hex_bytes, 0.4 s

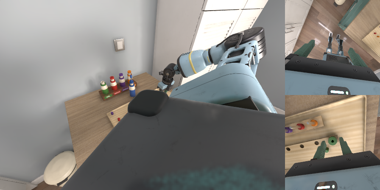R 151 494 559, -8 99 11, 81 1 58, 44. L -318 147 -53, 0 100 0, 50 0 87, 110. Base. Head -60 42. Camera 1421, 0 67 74, 100 0 0

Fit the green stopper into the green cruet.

7E97FF88B8008008009A0800800800800800800000800800800800800
